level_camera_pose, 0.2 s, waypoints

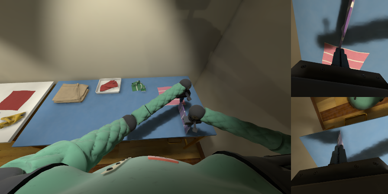R 334 724 289, 14 99 1, -99 14 -4, 2. L 324 724 521, 14 99 1, -99 14 -4, 2. Base. Camera 1667, 0 79 61, 100 1 0
R583681322514599501401514496002 L581681380514599501401514496002 B500500500

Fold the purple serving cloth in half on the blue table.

R586679322517598501402517495000 L582679381518598501402518495001
